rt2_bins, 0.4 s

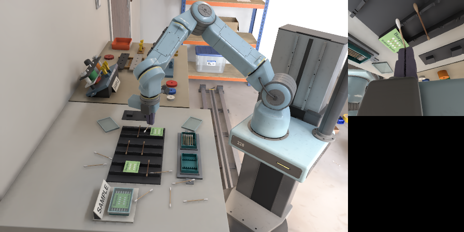R 463 -283 62, -8 -4 -100, 36 -93 1, 1. Camera 1060 328 639, -64 -54 -54, -67 74 5

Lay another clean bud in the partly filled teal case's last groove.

0 88 195 127 132 119 168 255
